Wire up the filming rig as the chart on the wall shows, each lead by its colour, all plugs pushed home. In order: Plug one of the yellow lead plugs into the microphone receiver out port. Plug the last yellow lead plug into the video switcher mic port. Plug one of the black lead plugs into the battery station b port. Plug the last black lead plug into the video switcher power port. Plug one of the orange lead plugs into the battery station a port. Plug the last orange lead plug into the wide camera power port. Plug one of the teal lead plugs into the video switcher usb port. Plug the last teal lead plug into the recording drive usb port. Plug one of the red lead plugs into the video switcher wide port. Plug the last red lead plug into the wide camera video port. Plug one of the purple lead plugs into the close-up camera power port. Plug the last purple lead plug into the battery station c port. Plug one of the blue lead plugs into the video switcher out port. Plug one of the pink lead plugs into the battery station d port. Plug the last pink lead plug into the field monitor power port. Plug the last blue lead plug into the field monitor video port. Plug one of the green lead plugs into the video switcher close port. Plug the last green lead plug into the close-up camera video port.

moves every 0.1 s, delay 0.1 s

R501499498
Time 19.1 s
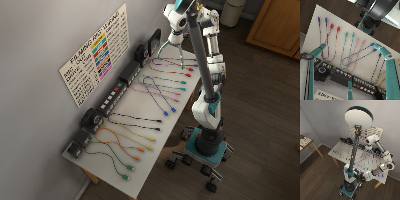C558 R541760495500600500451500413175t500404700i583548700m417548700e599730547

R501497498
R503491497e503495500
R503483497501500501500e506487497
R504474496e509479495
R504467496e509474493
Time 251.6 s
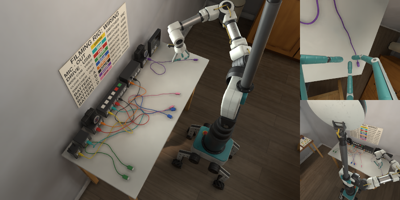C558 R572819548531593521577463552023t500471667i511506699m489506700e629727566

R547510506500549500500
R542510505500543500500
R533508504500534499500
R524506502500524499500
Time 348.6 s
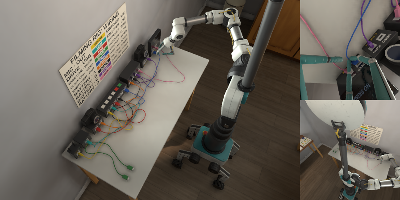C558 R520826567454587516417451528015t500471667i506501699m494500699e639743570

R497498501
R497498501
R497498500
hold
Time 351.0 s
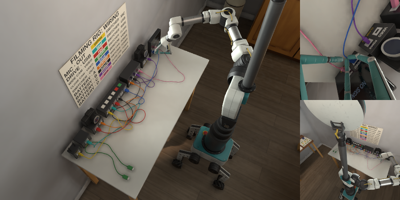C558 R516825569457588520419452535020t500471667i507493697m495491697e633742569

R498502500i497517503m498520505
R503503497m496521504
R507504496
R507504496
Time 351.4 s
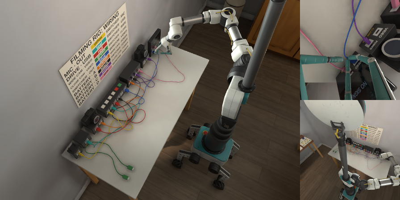C558 R517825568457588520419452535016t500471667i506498699m493496699e633742569

R506503497i496503499m506505499
Ri494500497m511504497
R502501498i491497495m515502495
Ri489495494m517502494
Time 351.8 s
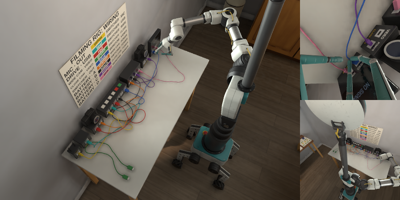C558 R519826567456587521420451535016t500471667i506504699m494502699e636743570

Ri486493493m519501493
Ri482490492m521499492
hold
hold
Ri504502500m494503500
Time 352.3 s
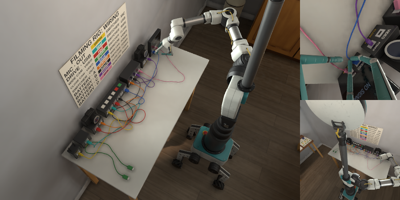C558 R519827568456587521420451535015t500471667i507504698m495503698e636743570

Ri507504500m489506500
Ri511506500m490506499
Ri506503500m489507500
Ri499499500m494505501
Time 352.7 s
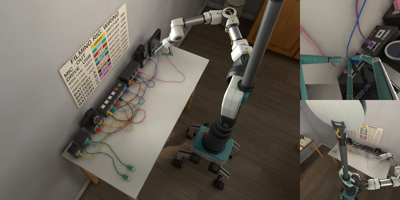C558 R519827567456587521420451535029t500471667i515509698m485508697e636743570

Ri495497500m502499501
Ri496498501m507496501
hold
Rm505497501
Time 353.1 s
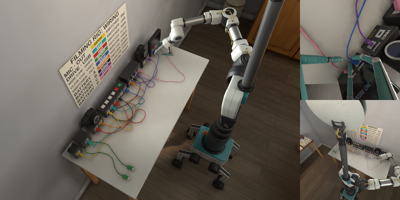C558 R519827567456587521420451535026t500471667i511506699m485508699e636743570

Rm507497500
Rm508497500
Rm507498499
Rm506500498
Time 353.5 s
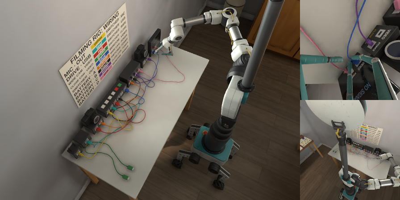C558 R519827567456587521420451535023t500471667i511506699m489505700e636743570

Rm505502497
Rm504503496
R501499498i499501500m503504496e501498500
R502497497m503504497
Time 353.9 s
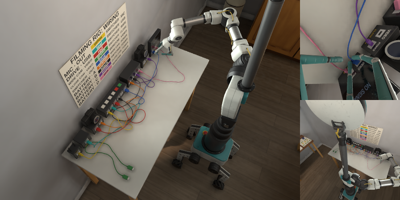C558 R519827567456587521420451535023t500471667i512506699m489506698e636743570

R503495497m503503500
R505490495i499499500m502501503
R507485494m505498503
R509479488499503500500i500499500m504495503
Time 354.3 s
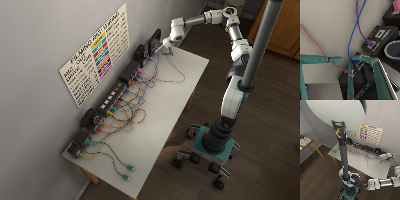C558 R520826567456587521420451535025t500471667i511507699m489509699e637742570

R509479485499505500500m500497501
R506485486500505500500m497499499
R503492492500503500500m497501498
hold
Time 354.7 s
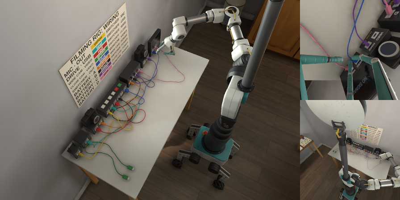C558 R522820563456587522421451538022t500471667i511506699m491505701e639740570

hold
R503495494500502500500
R504491486500506500500
R505488468500514500500
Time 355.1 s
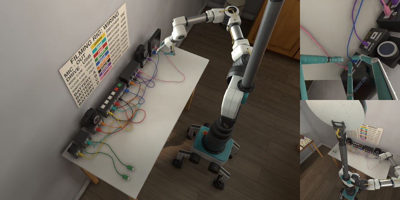C558 R523819562457587522422451540023t500471667i511506699m489506699e638739570

R504487449500524500500
R502490431500533500500
R500492421501539500500e418475475
R498495416501542500500e406475464
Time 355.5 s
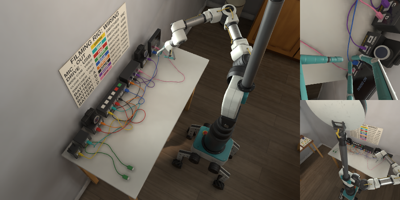C558 R524816547464588532435452559023t500471667i511506699m489506699e622733566

R498496415501543500500
R498496415500544500500
R498497415500544500500
R497498416500544500500
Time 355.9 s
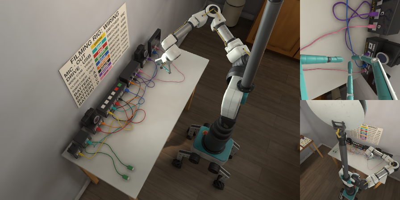C558 R525815522483587545469451582023t500471667i511506699m489506699e591728549

R497498417500543500500e429500432
R498497418500543500500e439491426
R498497419501543501500e449487425
R498497420501544501500e457491427
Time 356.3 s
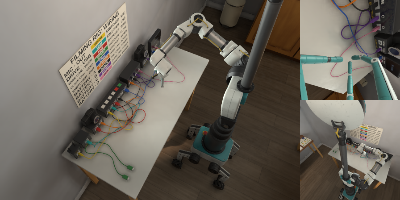C558 R525815496506587548510451587023t500471667i511506699m489506699e570726526

R497497421500544501500e465496432
R497497422500543501500e470504437
R498497423500542501500e476511446
R499498429500539500500
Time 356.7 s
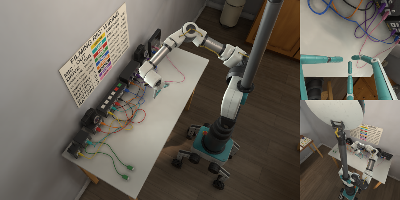C558 R526814470527587541549451572023t500471667i511506699m489506699e559726505

R499498439499535500500
R500498453499527500500
R501498466499520500500
R501499480
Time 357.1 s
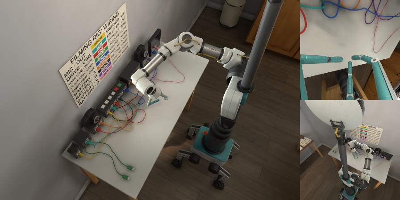C558 R526814451540587528572451549023t500471667i511506699m489506699e555731495

R500499490
R501499496500502500500
hold
hold
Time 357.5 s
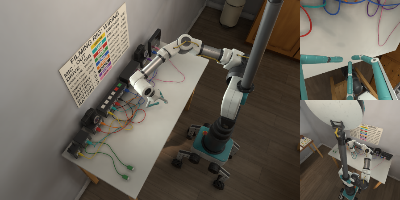C558 R526813447542587525575451544023t500471667i511506699m489506699e554731494

hold
B500502500
B500508500
B500518500
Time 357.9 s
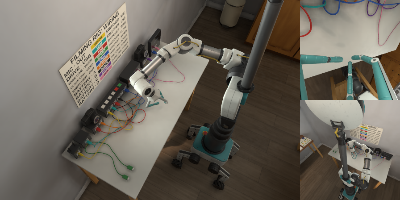C558 R526813446542587524575451544023t500471667i511506699m489506699e554731493

R499500496 B500529499
B501538499
B501546499
B501553500
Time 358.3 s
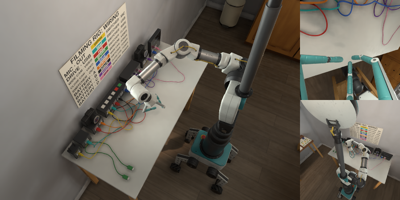C558 R520813435542587524575451544023t500471667i511506699m489506699e549732483

B500559500
B500563499
B501567499
B501570499
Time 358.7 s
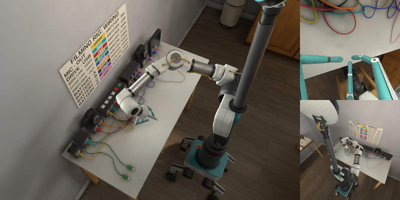C558 R507813410542587524575451544023t500471667i511506699m489506699e534732456

B501572499
B501572499
B501571499
B500568500
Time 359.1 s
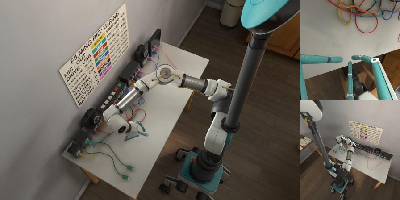C558 R492813384543587524576451543023t500471667i511506699m489506699e520732431

B500564500
B501558499
B501552499
B500544500
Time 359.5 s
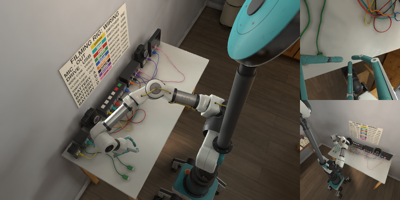C558 R480814362543587524576451543023t500471667i511506699m489506699e509731410

B500536500
B501527500
B501517500
B500507500
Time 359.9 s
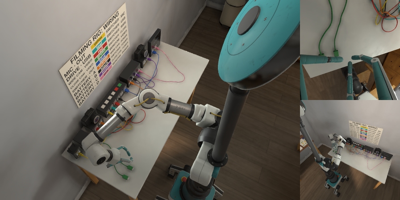C558 R474814351543587525575451543023t500471667i511506699m489506699e503731400

hold
hold
hold
hold
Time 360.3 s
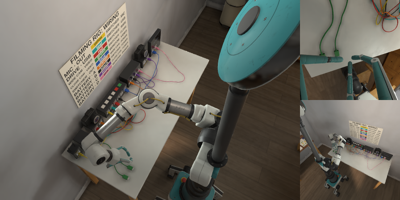C558 R474813352543587524576451543023t500471667i511506699m489506699e503731400

hold
hold
hold
hold
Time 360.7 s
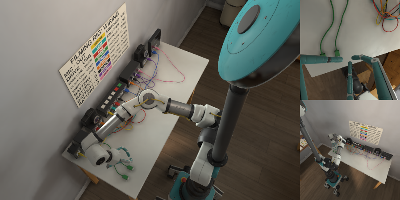C558 R474813351543587524576451543023t500471667i511506699m489506699e503732398

R499501497500505501500
R497503494499511501500
R494507490499521503500
R491510486499531504500
R489513481499541506500
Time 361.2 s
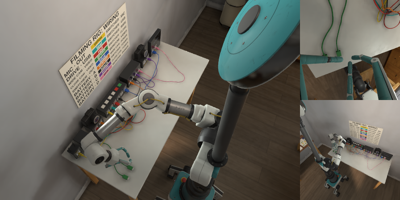C558 R473815349544588518582453533023t500471667i511506699m489506699e502734400

R487516478499548507500
R488516477500549507500
R490515478500545506500
R493511482500535505500
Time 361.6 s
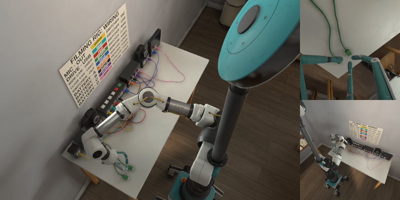C558 R469820342542591498591458495023t500471667i511506699m489506699e503737405

R495508487500525503500
R497504492500515502500
hold
hold
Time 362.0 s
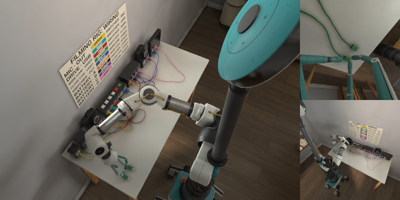C558 R467823337535592486586462465023t500471667i511506699m489506699e504738409

R501499499
hold
hold
R502504506
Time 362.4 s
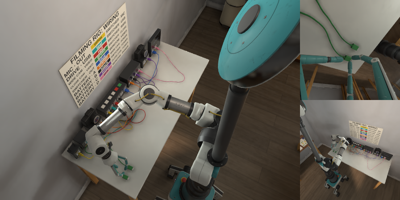C558 R467823336534593485585462463023t500471667i511506699m489506699e504738409

R503509514501501500500
R504517525e506506518
R505522530e507508521
R505523525500501500500e506509518
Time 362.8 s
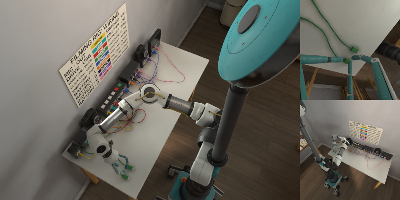C558 R467826340534593485585462462023t500471667i511506699m489506699e505739412

R505521516
R504516506
R504511500
R503506498
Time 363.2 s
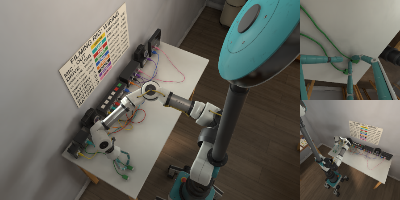C558 R469833347534593484584462461023t500471667i511506699m489506699e507741417

R503503498
hold
hold
hold
